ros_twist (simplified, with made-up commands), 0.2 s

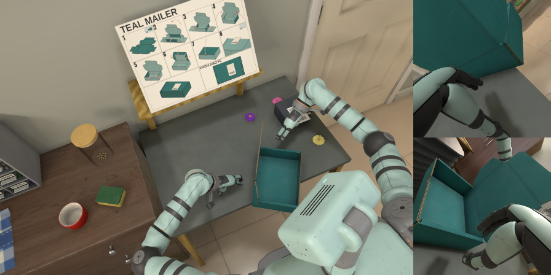R 562 -178 877, -1 24 -97, -40 89 23, 42, tips 13 12 105, 17 66 105, 3 67 105. L 472 98 804, 1 -9 -100, -11 99 -10, 81, tips 13 9 104, 18 -86 105, 3 -88 106. Base. Camera 41 224 1876, 54 -10 -84, -35 -93 -12

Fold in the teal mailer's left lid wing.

right_twist: {linear: {x: -0.070, y: 0.022, z: -0.024}, angular: {x: -0.28, y: -0.26, z: 0.77}}
right_gripper: {position: 0.036}
right_thumb: {thumb_x: 0.000, thumb_y: 0.011, thumb_z: 0.001}
right_index: {index_x: 0.000, index_y: 0.003, index_z: 0.001}
right_middle: {middle_x: 0.000, middle_y: 0.002, middle_z: 0.000}
left_twist: {linear: {x: 0.102, y: 0.150, z: 0.098}, angular: {x: -0.33, y: 0.00, z: -0.08}}
left_gripper: {position: 0.081}
left_thumb: {thumb_x: 0.000, thumb_y: 0.000, thumb_z: 0.000}
left_index: {index_x: 0.000, index_y: 0.000, index_z: 0.000}
left_middle: {middle_x: 0.000, middle_y: 0.000, middle_z: 0.000}
cmd_vel: {linear: {x: 0.000, y: 0.000}, angular: {z: 0.00}}
